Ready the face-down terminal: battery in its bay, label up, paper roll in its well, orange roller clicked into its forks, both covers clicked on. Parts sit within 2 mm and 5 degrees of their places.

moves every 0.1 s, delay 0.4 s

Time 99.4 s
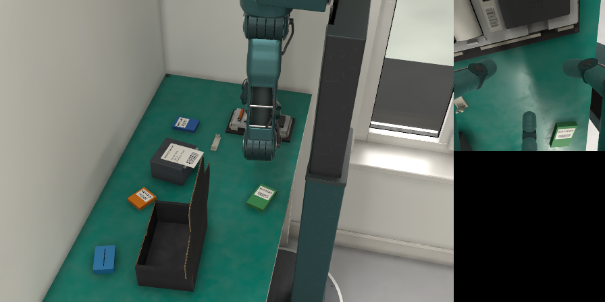C543 R522812617513599492566486427082t500451653i543525652m457525652e526770546

R448489469496465508500
R449492467496465508500
R450494465496464508500
R451496463496463507500
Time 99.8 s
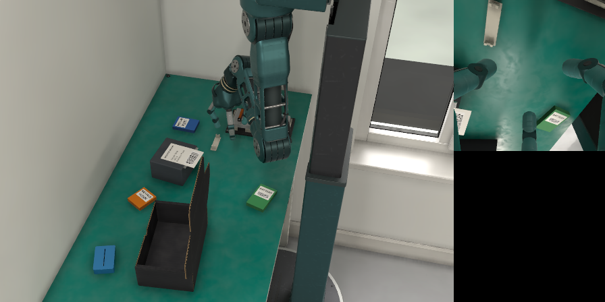C543 R499807605510599491594488470082t500451653i543525652m457525652e534770548

R452497462496464507500
R453498460497465507500
R454499458497465507500
R455500456497466506500
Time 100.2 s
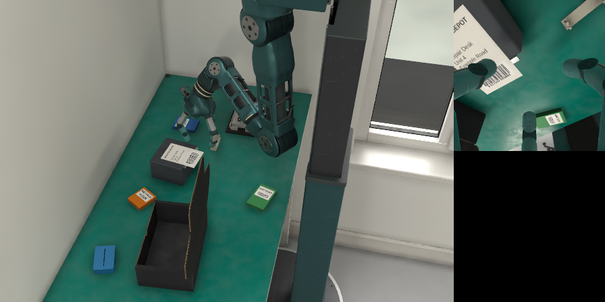C543 R481804592506599491598496517082t500451653i543525652m457525652e537771554

R457500456498468506500
R458501455498470506500
R460502453498471506500
R461503451498473506500
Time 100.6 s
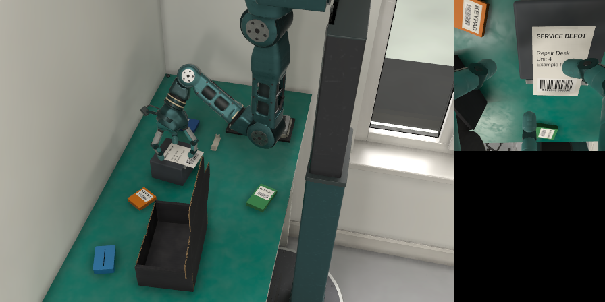C543 R458804571503599490572505569082t500451653i543525652m457525652e526773567

R463504451497474506500
R467505449496476505500
R470508447496479504500
R475511446494482504500
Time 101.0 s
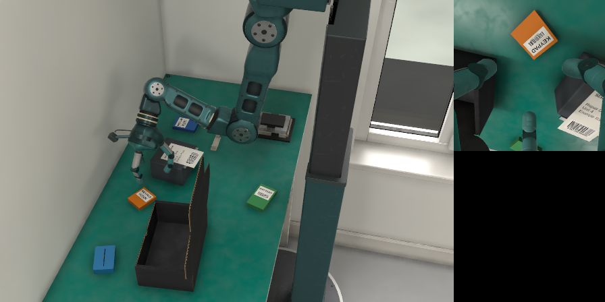C543 R441805551500599490535510593082t500451653i543525652m457525652e509771568

R479513445493485503500
R482515445492489502500
R484517446492492501500
R486516451492496499500
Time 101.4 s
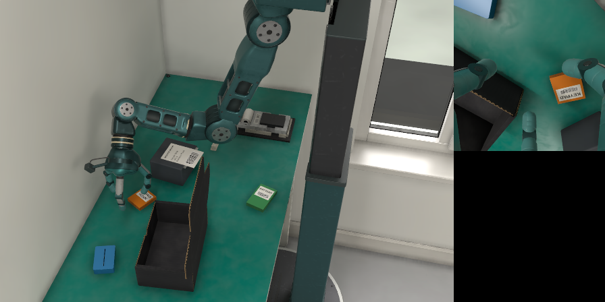C543 R429808528499599484502516599082t500451653i543525652m457525652e494767563

R486514457492499499500
R488511467493502499500
R490507476495503498500
R493503488497503499500
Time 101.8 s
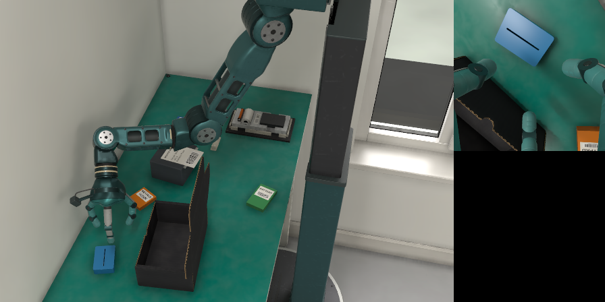C543 R423815504502596474489526596082t500451653i543525652m457525652e483760554

hold
R500500500
hold
R500502500
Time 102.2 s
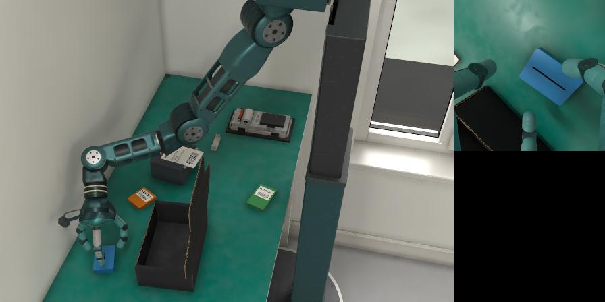C543 R418818493503594467492533594082t500451653i543525652m457525652e476755549

R499514501
R498525501499499501500
R499526500
R499520500
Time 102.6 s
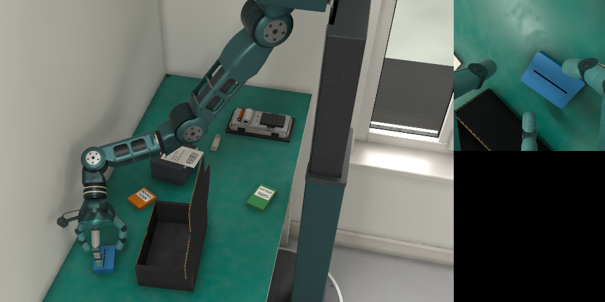C543 R418818493503594466493534594082t500451653i543525652m457525652e476755549

R500511500
R500503501
hold
hold
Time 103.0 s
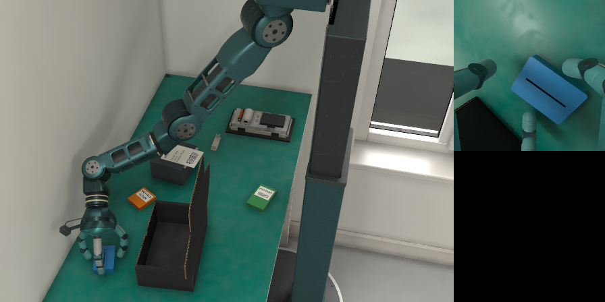C543 R418828493503594466492535593082t500451653i543525652m457525652e472751548

R500500500i491495500m509495500
Ri488493500m512493500
hold
hold
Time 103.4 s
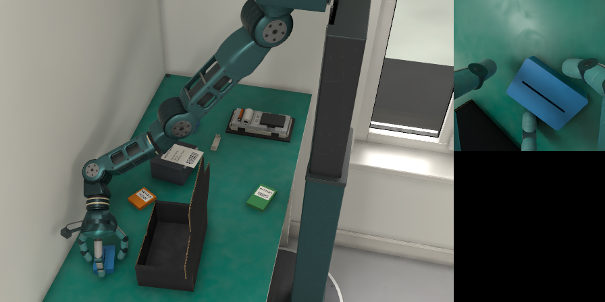C543 R418830493502594466492534593082t500451653i543525652m457525652e470749548

Ri492495499m508496499
Ri488493498m511493498
Ri485491497m515492497
Ri483490496m517490496
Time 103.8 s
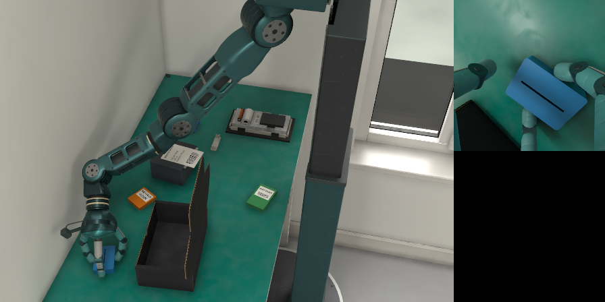C543 R418830493502594466492534594069t500451653i534520653m466520653e470749548

Ri482489494m518490495
Ri481489494m519489494
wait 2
R501497505500498502500
R502493513500495506500
R505490523501492510500
R508486532502490513500
R509482542503489516500
R509480549505487519500
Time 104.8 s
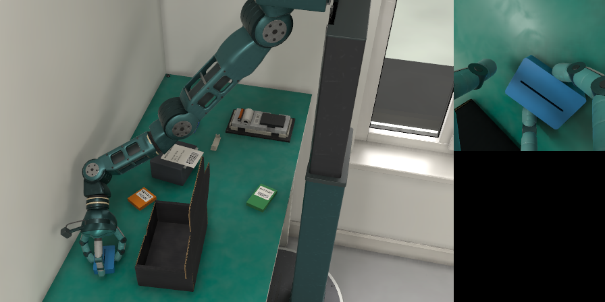C543 R418829494501594466489534593067t500451653i533519654m467519654e474753550

R509479553508486521500
R510479555511486523500
R511479556514486524500
R511480557517486524500
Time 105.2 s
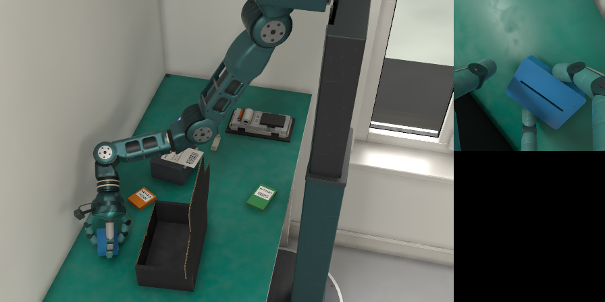C543 R421822510485594468468526591067t500451653i533519654m467519654e490764560

R512480557519486524500
R513480556521485523500
R514480556524485522500
R516481555526485520500
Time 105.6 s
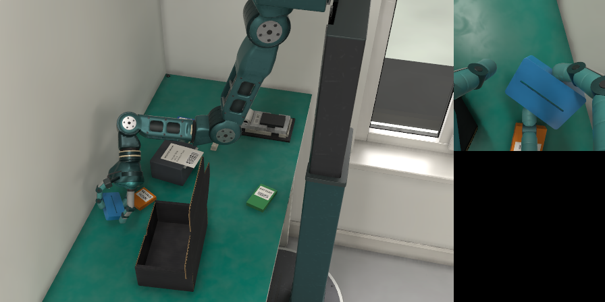C543 R425813535458588478445495583067t500451653i533519654m467519654e506771566

R519482554527485517500
R520483552528484514500
R522487549528484509500
R524491547527484504500
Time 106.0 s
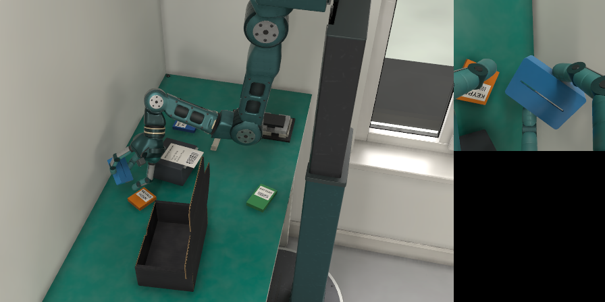C543 R429805557436576490438456565067t500451653i533519654m467519654e518773568

R527496544526483499500
R529501542525483494500
R532504540522483490500
R535507539520483487500
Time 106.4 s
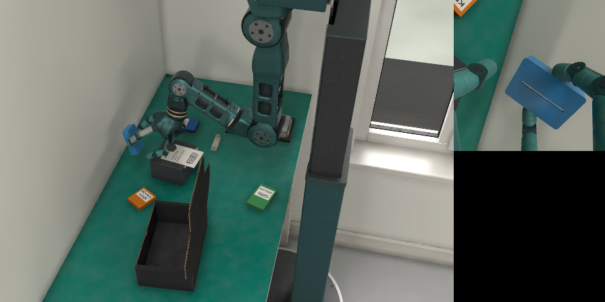C543 R438797580422563500439424525067t500451653i533519654m467519654e530773565

R538508539518483483500
R541509538517483480500
R544509537515483479500
R546510536514482477500
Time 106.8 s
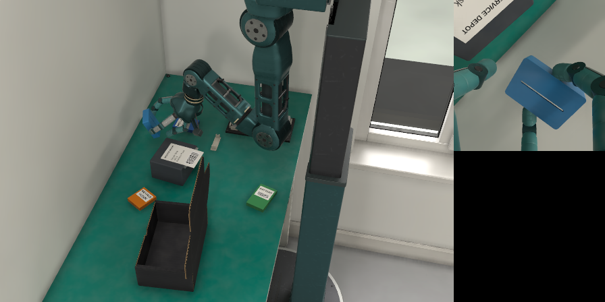C543 R453797600427569502433430477067t500451653i533519654m467519654e533773562

R548510536514481476500
R549510535513481476500
R550511534513480476500
R549512533513480476500
